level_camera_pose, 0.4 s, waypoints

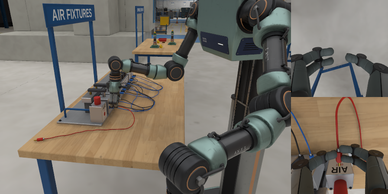R -166 496 1125, -4 100 -1, -15 -2 -99, 5, tips 0 -13 130, 12 7 130, -12 10 130. L 67 504 338, 0 100 0, 85 0 -53, 22, tips 0 20 130, 12 -19 130, -12 -19 131. Base. Camera 584, 0 37 93, 100 1 0
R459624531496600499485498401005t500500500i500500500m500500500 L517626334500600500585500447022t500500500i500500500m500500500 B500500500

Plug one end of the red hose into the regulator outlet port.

R456636532500600500485500401000t500524479i500480486m500480486 Lt500501500
